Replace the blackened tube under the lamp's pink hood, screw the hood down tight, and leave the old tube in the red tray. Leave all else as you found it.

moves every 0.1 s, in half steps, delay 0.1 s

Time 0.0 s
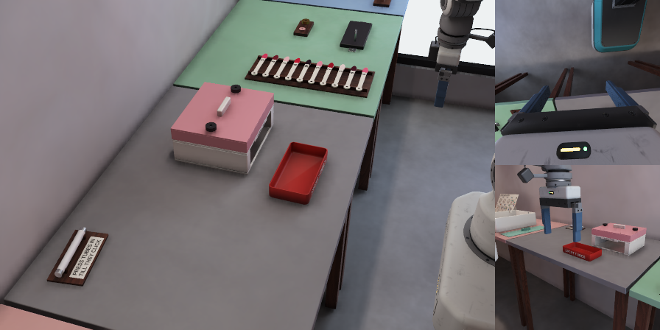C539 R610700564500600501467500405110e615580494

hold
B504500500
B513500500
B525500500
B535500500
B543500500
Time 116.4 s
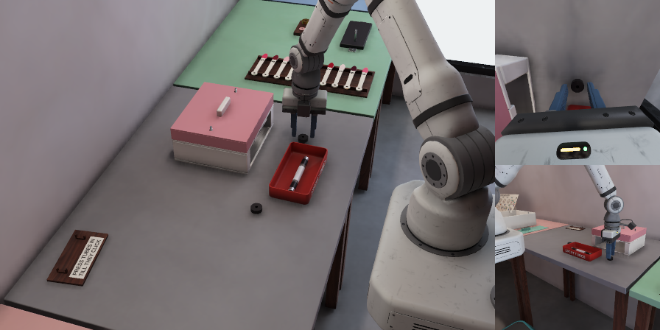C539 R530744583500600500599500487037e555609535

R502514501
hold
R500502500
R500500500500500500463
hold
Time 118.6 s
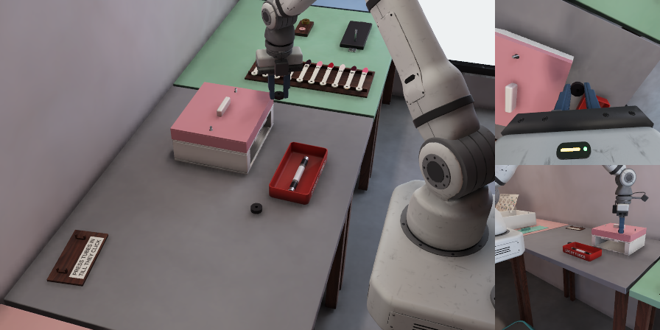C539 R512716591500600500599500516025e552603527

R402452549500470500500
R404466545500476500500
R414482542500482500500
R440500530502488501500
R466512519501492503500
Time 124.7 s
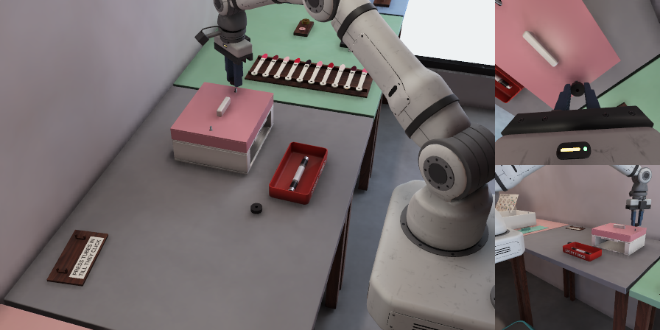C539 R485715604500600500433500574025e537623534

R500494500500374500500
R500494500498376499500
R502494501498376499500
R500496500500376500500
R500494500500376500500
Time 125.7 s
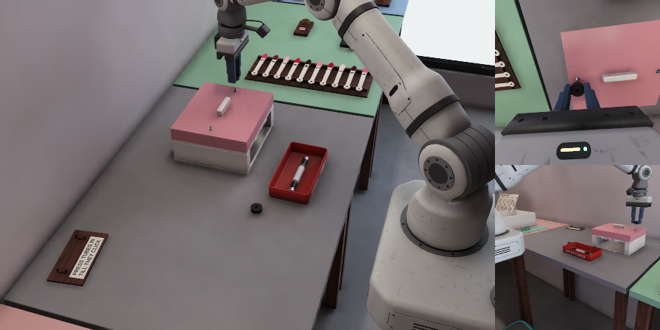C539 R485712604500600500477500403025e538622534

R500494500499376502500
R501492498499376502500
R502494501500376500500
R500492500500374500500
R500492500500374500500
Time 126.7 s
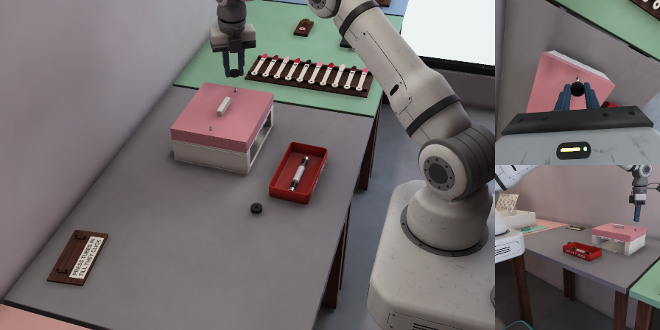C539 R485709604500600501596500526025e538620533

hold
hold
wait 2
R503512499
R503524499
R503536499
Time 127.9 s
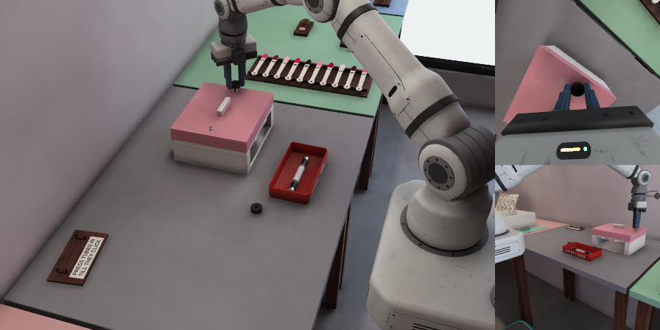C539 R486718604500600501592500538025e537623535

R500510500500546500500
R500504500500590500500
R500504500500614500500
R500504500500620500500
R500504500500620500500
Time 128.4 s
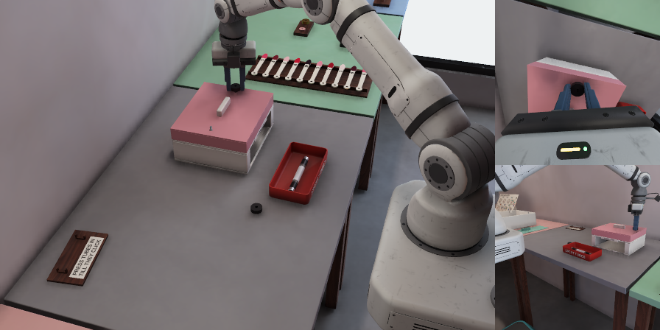C539 R486720604500600500599500490025e537625535

R500502500500622500500
R498504499500622500500
R498504499501622498500
R498504499501620498500
R498504499501620498500
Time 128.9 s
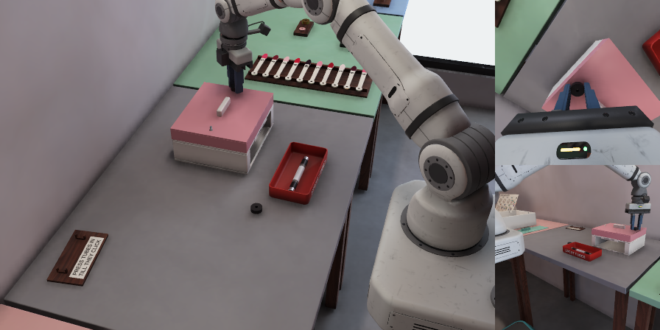C539 R486720603500600500541500409025e537625535

R497504501502620501500
R497502501503622499500
R499502502501622498500
R499504502501620498500
R499504502503620499500
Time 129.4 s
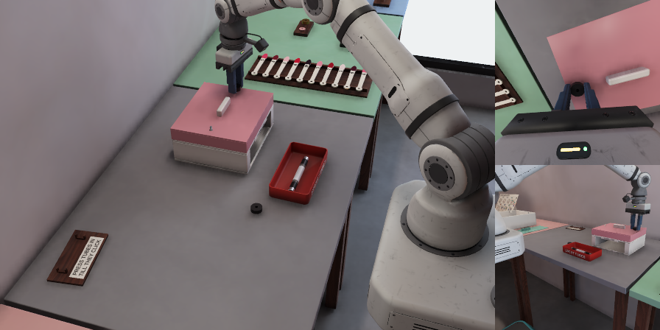C539 R486720603500600500442500419025e537625535

R499504502503622499500
R499502502501622498500
R499502502501620498500
R499502502501620498500
R499502502501622498500
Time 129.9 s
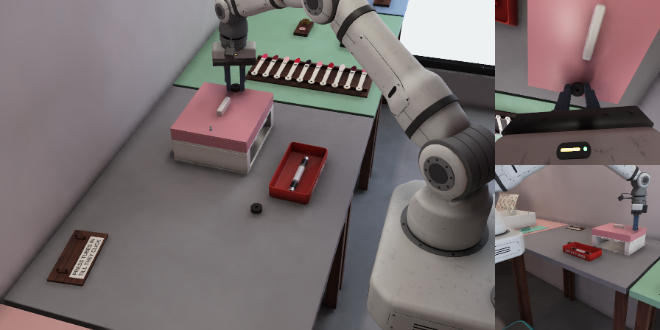C539 R486720603500600500400500509025e537624535

R500504500501622498500
R502504501501622498500
R502502501501620498500
R502502501501620498500
R502502501501620498500
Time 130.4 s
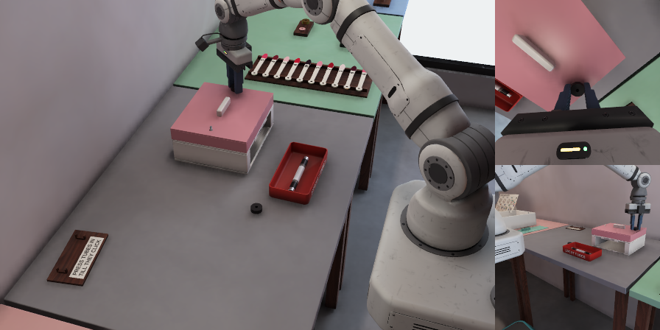C539 R485720603500600500458500591025e537624535

R502502501501622498500
R500502500501620498500
R501502498501612498500
R501502498501572498500
R501502498501530498500
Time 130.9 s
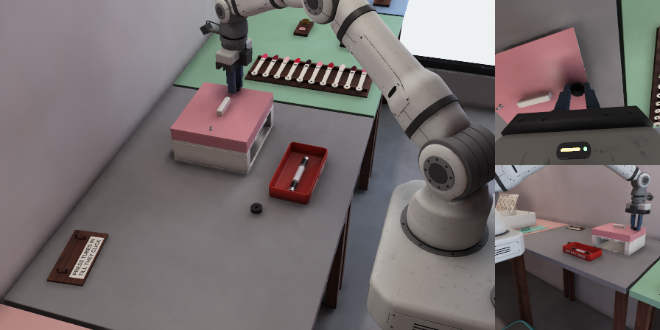C539 R485720604499600500557500582025e537624535

hold
hold
R501502498499500497513
hold
R500502500
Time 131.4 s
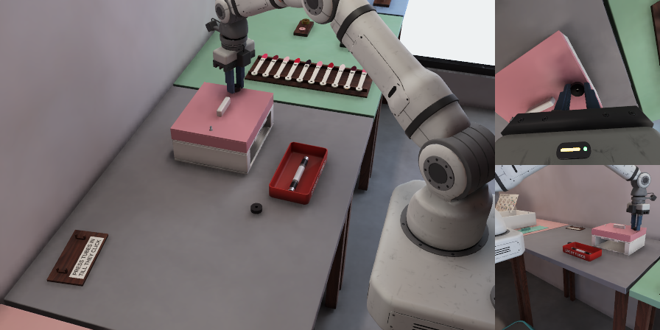C539 R486720603500600500567500574027e537624535

hold
R500500500500492500500
R500500500500452500500
R500498500499410502500
R500498500499384502500
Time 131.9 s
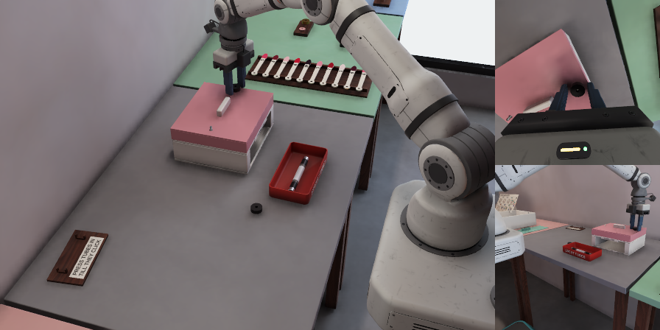C539 R486720603500600500558500581038e537625535

R502498501500380500500
R501500498500378500500
R501500498500378500500
R500500500499380502500
R500498500499380502500
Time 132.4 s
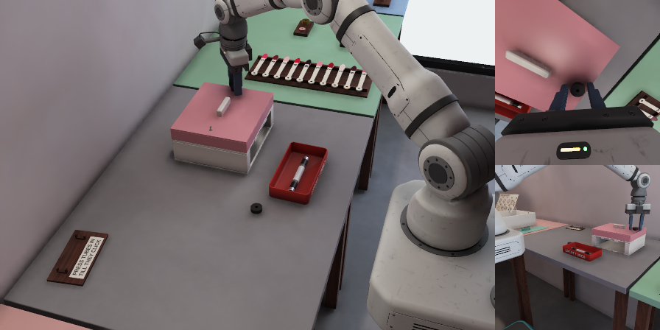C539 R486720603500600500460500591038e537624535

R500500500500380500500
R500500500500378500500
R500500500498378499500
R502498501498378499500
R500498500500380500500
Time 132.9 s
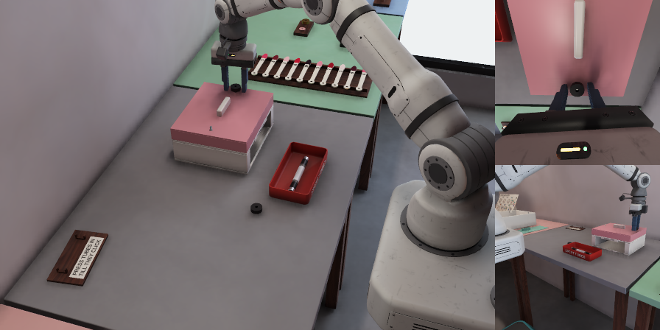C539 R485720603500600500400500510038e537625535

R500498500500380500500
R501500498500380500500
R501500498500378500500
R500500500500378500500
R500498500498378499500
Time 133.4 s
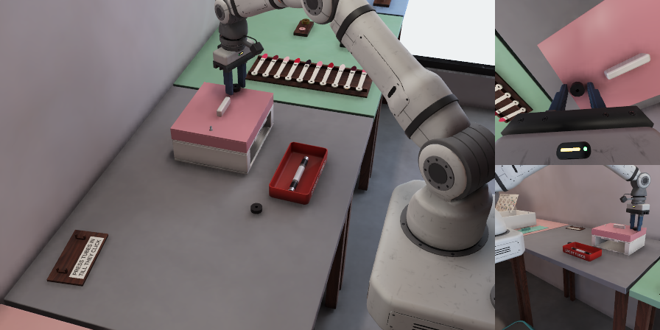C539 R486720603500600500442500418038e537624535

R500500500498380499500
R500500500499380502500
R500500500499380502500
R502498501500378500500
R500500500500378500500
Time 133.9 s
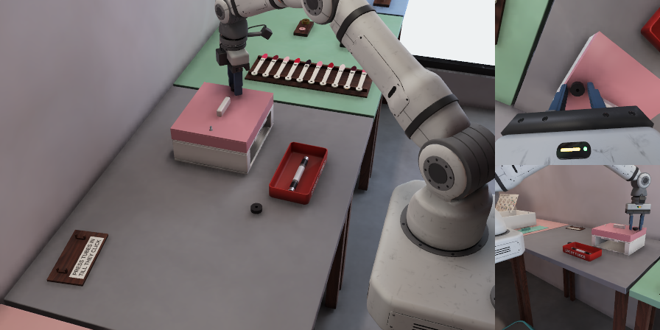C539 R486720603500600500543500410038e537625535

R500498500500378500500
R501498498500380500500
R500498500500388500462
R500500500500426500500
hold
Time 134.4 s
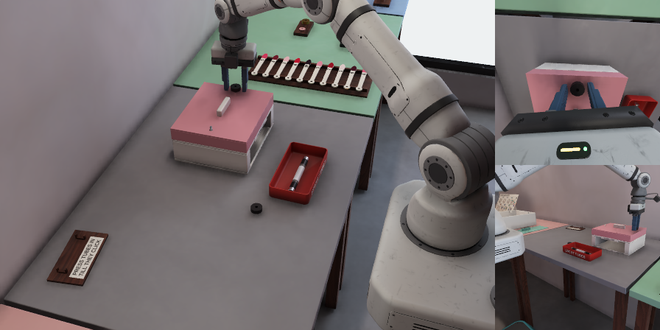C539 R486720603500600500600500491038e537624535

R501500498500494500500
hold
hold
R500500500500508500500
R500500500500548500500
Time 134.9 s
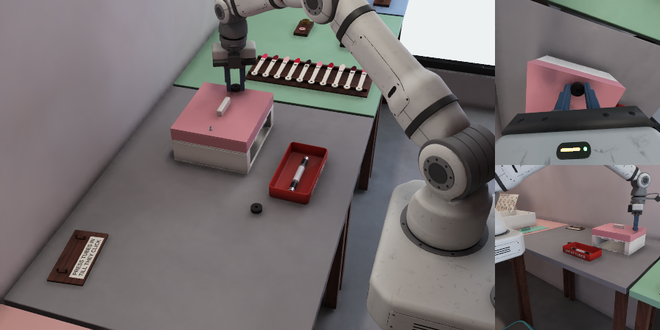C539 R486720604500600500600500505025e537624535

R500500500500592500500
R500500500500616500500
R500500500500620500500
R500500500500620500500
R500500500500622500500
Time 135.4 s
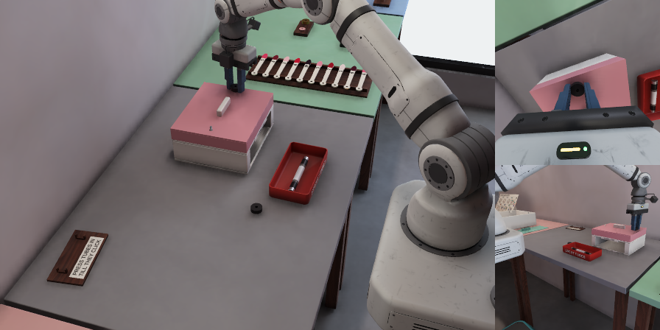C539 R486720603500600500578500437025e537625535

R500500500501622498500
R500500500501620498500
R500500500501620498500
R500500500501622498500
R500500500501622498500
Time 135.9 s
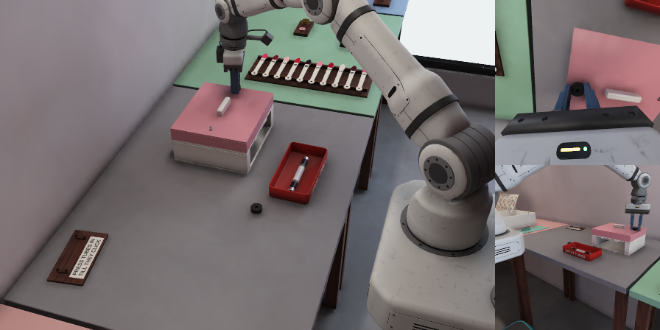C539 R486720603500600500484500401025e537625535

R500500500501620498500
R500500500501620498500
R500500500501622498500
R500500500501622498500
R500500500501620498500
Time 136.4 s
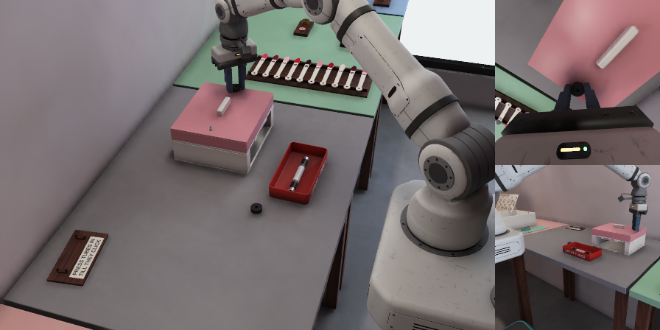C539 R486720603500600500406499466025e537625535

R500500500501620498500
R500500500501622498500
R500500500501622498500
R500500500501622498500
R500500500501620498500
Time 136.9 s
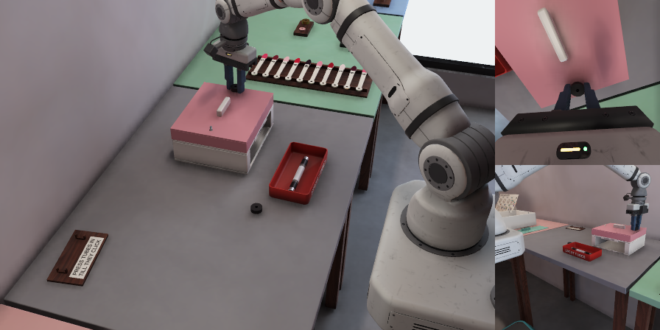C539 R486720603499600500424499565025e537624535

R500500500501620498500
R500500500500622500500
R500500500500622500500
R500500500500622500500
R500500500500614500500
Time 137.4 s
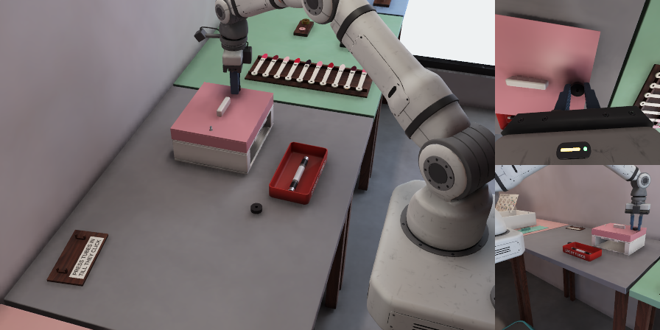C539 R486720603500600500519500598025e537624535

R500500500500574500500
R500500500500530500500
hold
hold
R500500500500500500513
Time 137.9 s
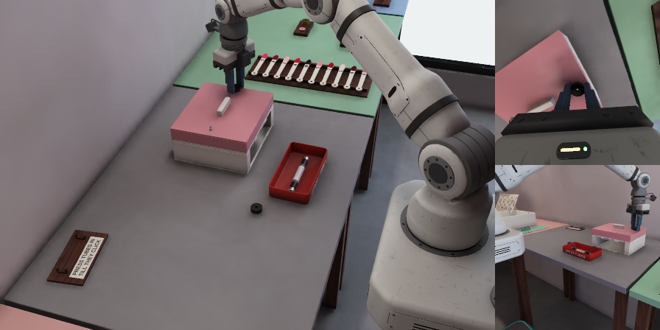C539 R486720603500600500567500574025e537624535

hold
hold
hold
R501498498500492500500
R501498498498454499500
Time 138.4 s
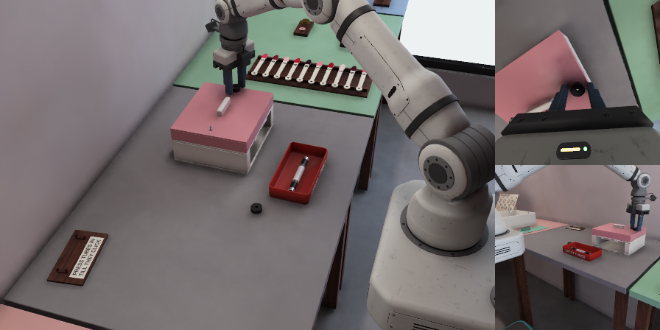C539 R485720604500600500567500574038e537624535

R500500500498410499500
R500500500500384500500
R500500500500378500500
R501498498500378500500
R500500500500380500500
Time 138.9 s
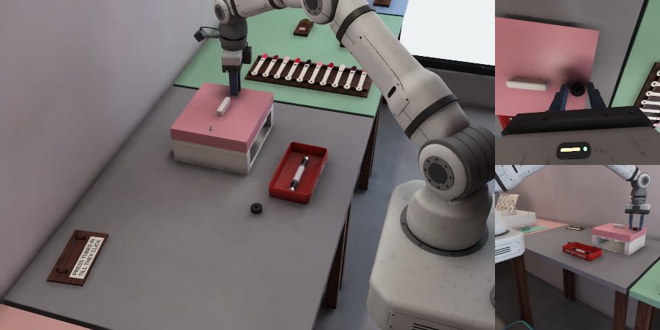C539 R486720603500600500501500600038e537624535

R502500501499380502500
R502500501497380501500
R502500501498378499500
R500500500500378500500
R498498499500378500500
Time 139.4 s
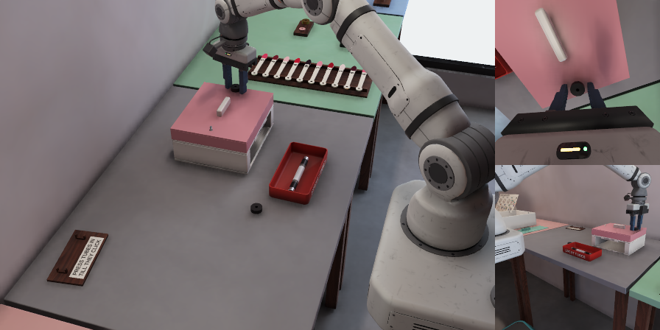C539 R486720604500600500413500550038e537625535

R501498498500380500500
R500500500500380500500
R500500500499380502500
R500500500498380499500
R500500500498378499500
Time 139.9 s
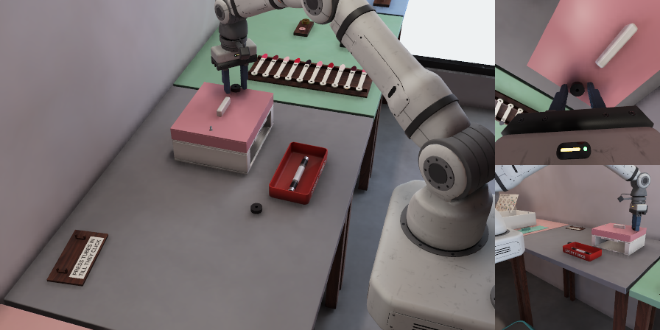C539 R485720603500600500414500449038e537624535

R500500500500378500500
R502498501499378502500
R503498499500380500500
R500500500500380500500
R498500499500380500500
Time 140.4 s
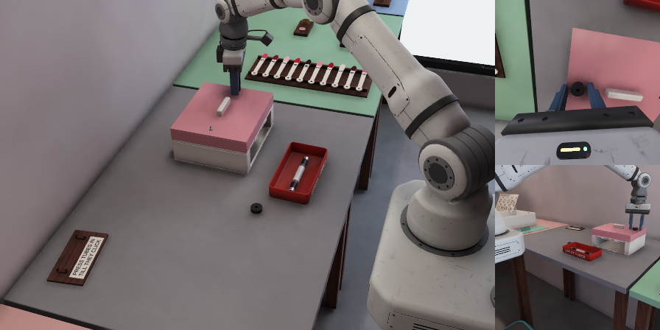C539 R486720604500600500502500400038e537625535

R500500500500378500500
R500500500500378500500
R500500500500378500500
R500498500500380500500
R501498498500388500462
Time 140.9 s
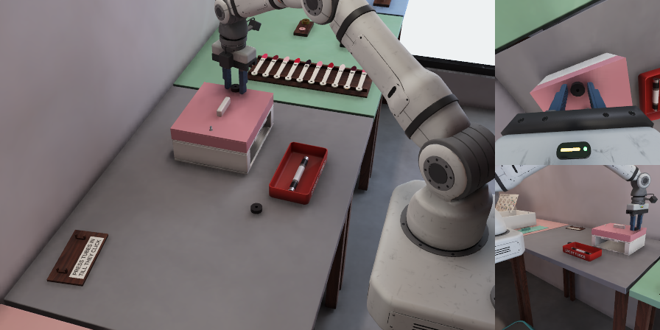C539 R485720604500600500588500453038e537625535

R501498498500426500500
R500500500500468500500
hold
hold
hold
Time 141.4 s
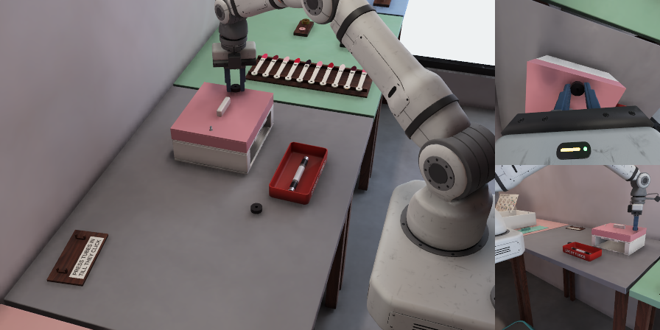C539 R486720603500600500600500505025e537624535

R500500500500508500500
R500500500500548500500
R500500500500592500500
R500500500500616500500
R502500501500620500500
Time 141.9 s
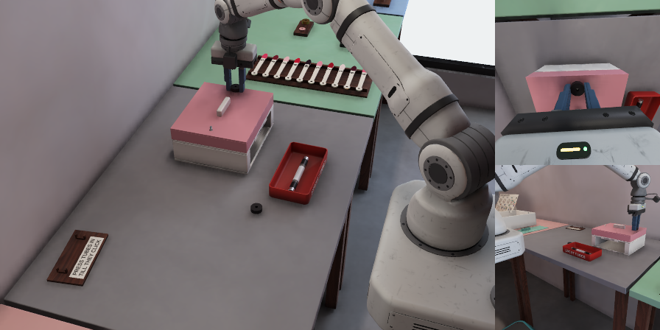C539 R486720603500600500593500464025e537624535

R502500501500620500500
R502500501500622500500
R502500501500622500500
R502500501500622500500
R502500501501620498500
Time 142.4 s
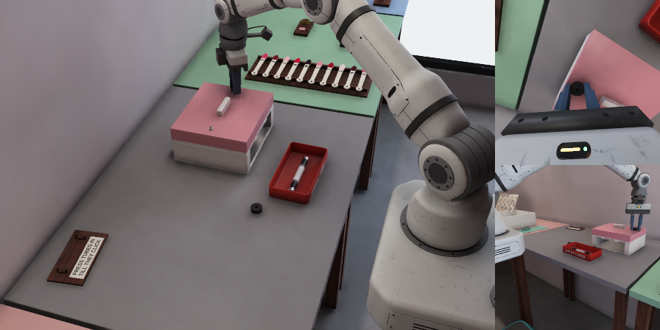C539 R485720603500600500515500401025e537625535

R502500501501620498500
R503500499501622498500
R501500498501622498500
R501500498501620498500
R501500498501620498500
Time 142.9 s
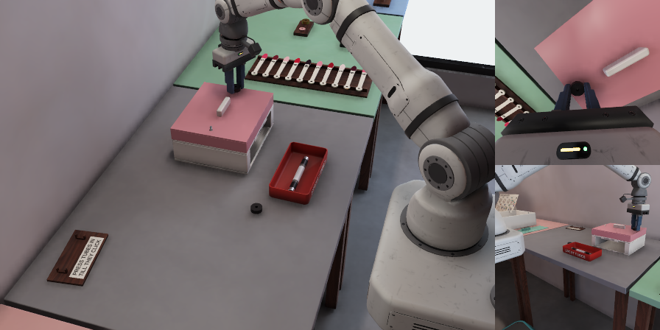C539 R485720604500600500421499438025e537625535

R501500498501622498500
R501500498501622498500
R501500498501620498500
R501500498501620498500
R501500498501622498500
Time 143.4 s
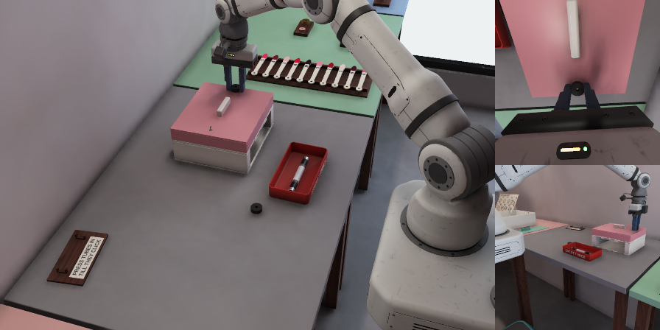C539 R486720604499600500407499538025e537624535

R500500500501622498500
R498500499500620500500
R498500499500620500500
R498500499500622500500
R498500499500622500500
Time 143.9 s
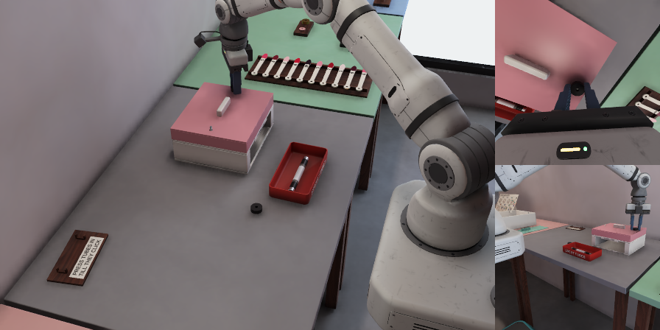C539 R486720603500600500487500599025e537624535

R500500500500622500500
R500500500500614500500
R500500500500574500500
R500500500500530500500
hold
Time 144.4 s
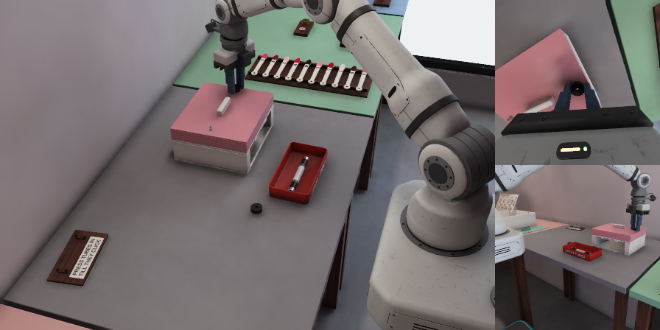C539 R486720603500600500567500575025e537624535

hold
R499500502500500500513
hold
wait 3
R500500500
hold
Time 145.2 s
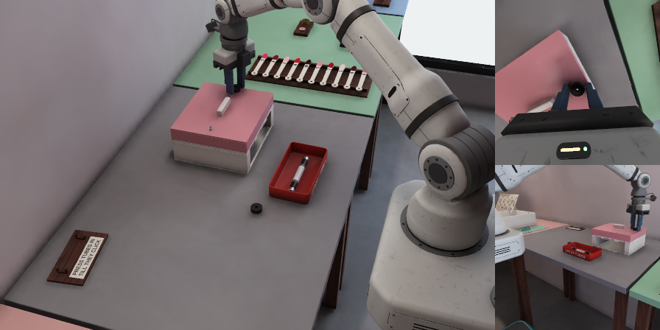C539 R486720604500600500567500574036e537625535

hold
R500500500500492500500
R500500500500454500500
R500500500500410500500
R500500500500384500500
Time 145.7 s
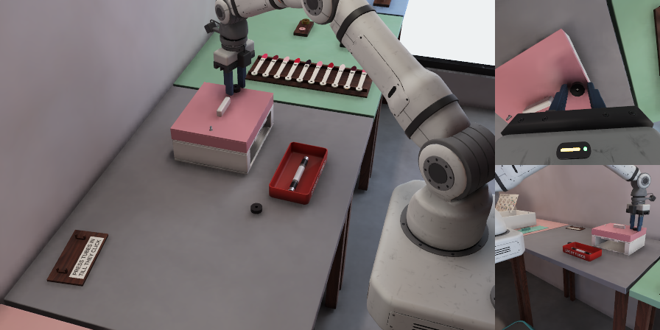C539 R486720603500600500558500581038e537625535

R500500500500380500500
R500500500500380500500
R500498500500378500500
R500498500500378500500
R501500498498380499500
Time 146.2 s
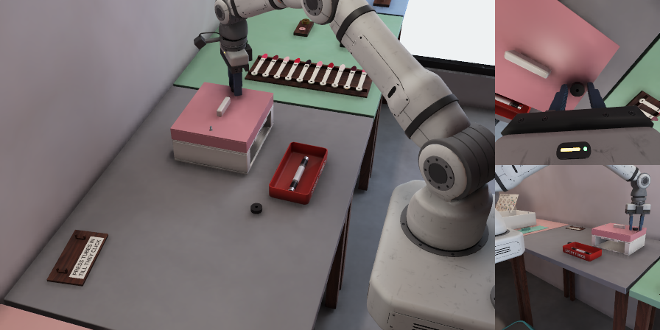C539 R485720603500600500460500592038e537625535

R501500498498380499500
R500500500500378500500
R502498501499378502500
R502500501499380502500
R500500500500380500500
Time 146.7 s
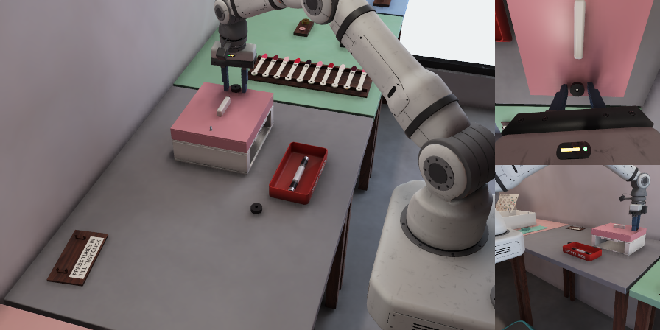C539 R486720603500600500400500510038e537624535

R500500500500378500500
R500498500500378500500
R502500501498380499500
R500500500500380500500
R498500499500378500500
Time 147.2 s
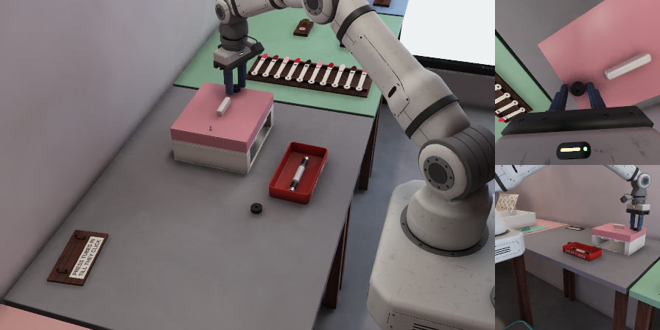C539 R486720604500600500442500418038e537625535

R501498498500378500500
R501500498500380500500
R500500500500380500500
R500500500500380500500
R500498500500378500500
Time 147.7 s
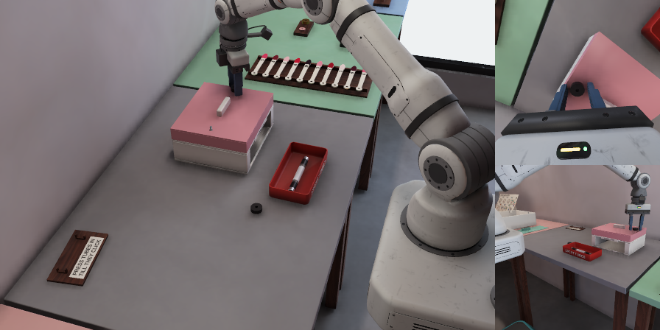C539 R486721603500600500543500410038e537624535

R500498500500378500500
R500498500500378500500
R500500500498388499462
R500500500498426499500
hold
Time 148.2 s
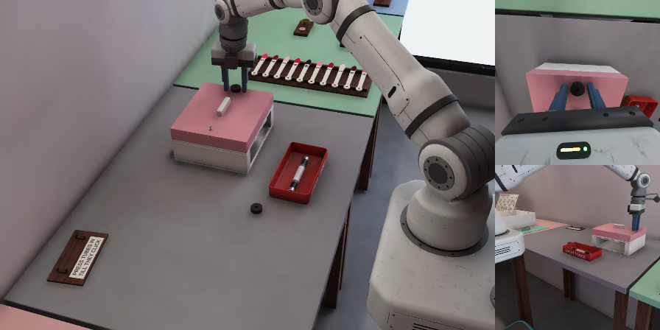C539 R486720603500600500600500491038e537625535

hold
hold
R500500500
R500500500502508501500
R500500500502546501500
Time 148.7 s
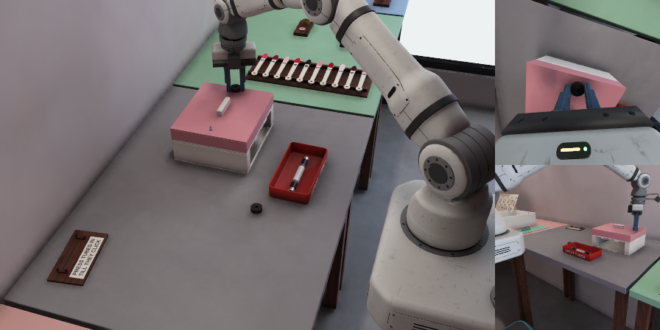C539 R486720603501600500600499505025e537625535

R500500500500590500500
R500500500500616500500
R500500500502620501500
R500500500502620501500
R500500500500620500500
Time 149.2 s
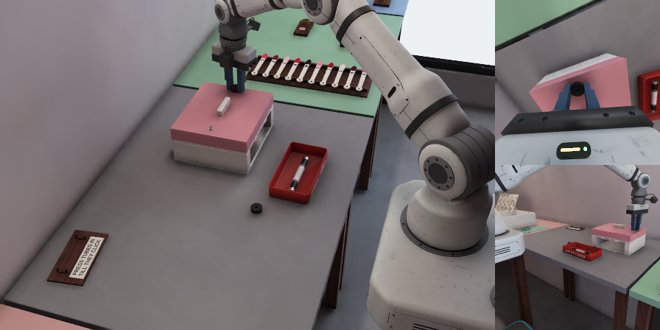C539 R486720603500600500578500437025e537625535

R500500500500622500500
R500500500501622498500
R500500500501622498500
R500500500501620498500
R500500500501620498500
